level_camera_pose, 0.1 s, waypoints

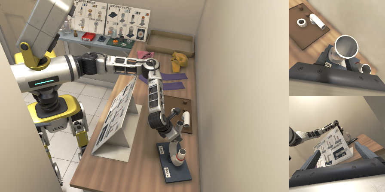R -372 787 550, 97 -26 3, 14 41 -90, 110. L 228 758 586, 57 77 28, 44 0 -90, 50. Base. Camera 923, 6 67 74, 100 -10 0
R407697388597474503514541410110 L557689397557577528544500410050 B500500500

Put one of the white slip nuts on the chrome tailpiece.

R407697387597474503514541410110 L557690396563577491486500401040
